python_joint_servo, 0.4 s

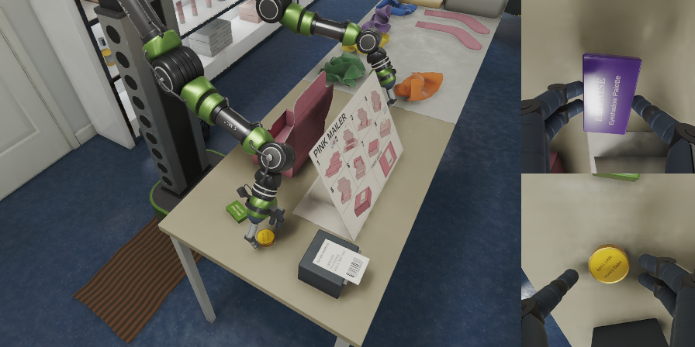R joints 9 31 47 -41 -77 -81, 628 -376 796, 5 -1 -100, 12 99 0, 67, tips 0 -43 146, 12 42 147, -12 42 147. L joints 7 28 56 15 -45 162, 694 271 823, 0 -5 -100, 100 -10 0, 51, tips 0 34 145, 12 -34 147, -12 -34 147. Torso joints 695. Base. Camera 935 -807 1597, -40 56 -73, 84 54 -5
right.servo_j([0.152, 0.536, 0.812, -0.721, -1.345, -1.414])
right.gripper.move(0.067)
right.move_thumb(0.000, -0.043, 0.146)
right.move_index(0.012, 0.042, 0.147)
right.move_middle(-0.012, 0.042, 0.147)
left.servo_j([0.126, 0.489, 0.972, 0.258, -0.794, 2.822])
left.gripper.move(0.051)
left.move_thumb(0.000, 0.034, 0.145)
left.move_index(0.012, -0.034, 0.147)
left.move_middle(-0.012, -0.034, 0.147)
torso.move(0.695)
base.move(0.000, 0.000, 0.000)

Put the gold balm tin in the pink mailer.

right.servo_j([0.151, 0.570, 0.696, -0.735, -1.281, -1.355])
right.move_middle(-0.012, 0.041, 0.146)
left.servo_j([0.126, 0.489, 0.973, 0.257, -0.795, 2.822])
left.gripper.move(0.036)
left.move_thumb(0.000, 0.024, 0.143)
left.move_index(0.012, -0.024, 0.145)
left.move_middle(-0.012, -0.024, 0.146)
